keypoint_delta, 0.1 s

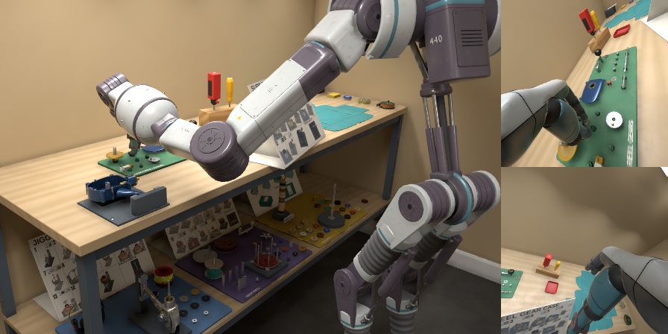R 165 18 1769, 0 100 0, -44 0 90, 119, tips 21 -14 152, 30 130 154, 6 130 155. L -365 527 1474, -1 100 4, 1 4 -100, 3, tips 21 -41 153, 24 -75 155, 9 -54 84. Base. Camera 584, 1 37 93, 100 -3 0

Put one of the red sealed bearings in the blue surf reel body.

R500500500t500500500 L500491500500501505500501496t501492498i501508497m500500497 B500500500
